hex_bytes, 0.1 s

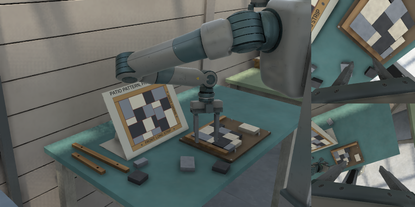R 496 270 1554, 0 100 0, 94 0 35, 128. L 222 668 1248, 3 98 -20, 99 0 15, 73. Base. Camera 1628, 0 38 93, 100 -1 0

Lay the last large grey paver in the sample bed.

80080080080080080000074E7258328068028916E6800800800
